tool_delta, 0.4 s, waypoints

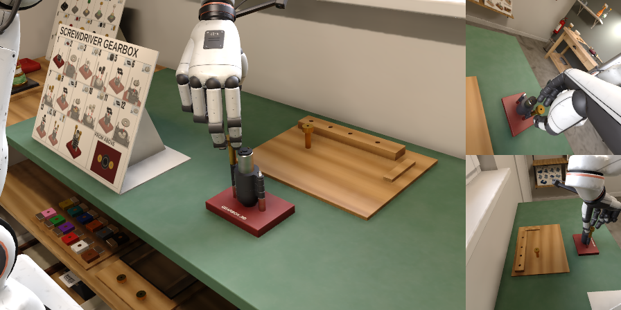R -38 410 822, -1 100 -1, -13 -2 -99, 34, tips 21 39 177, 34 94 178, 9 94 178, -14 57 94, -31 55 84. Base. Camera 566, -4 49 87, 100 8 0

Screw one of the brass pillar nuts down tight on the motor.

R498500499500502406501t500499500i500500500m500501500l500500500
